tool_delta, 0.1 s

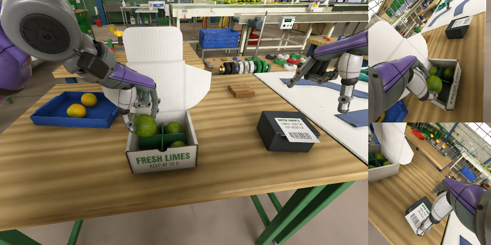R 287 170 320, 0 100 0, -39 0 92, 72, tips 15 -12 123, 15 106 124, 6 43 75, -10 41 66. L -93 221 293, -2 100 -3, -59 -3 -81, 30, tips 15 -17 124, 15 -78 125, 6 -45 63, -10 -42 56. Base. Head -8 38. Camera 364, 0 62 79, 100 0 0

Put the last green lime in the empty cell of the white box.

R500500500500500500499t500501500i500500500m500499501r500500500 L500501525500500500485t501488498i501511499m500500500r500500500 B500500500 E499500
